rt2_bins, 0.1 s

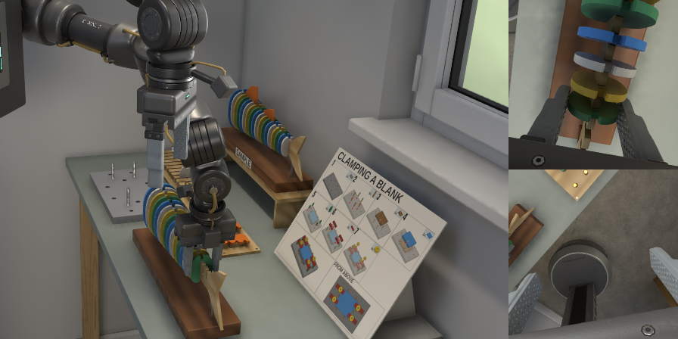R 581 -252 442, 0 0 -100, 0 -100 0, 110. L 565 43 110, -8 12 -99, 83 56 1, 47. Base. Camera 870 -1209 835, -16 92 -37, 98 19 7

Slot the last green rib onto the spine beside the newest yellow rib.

0 128 128 128 128 128 128 0 128 128 128 128 128 128 112 128 128 128
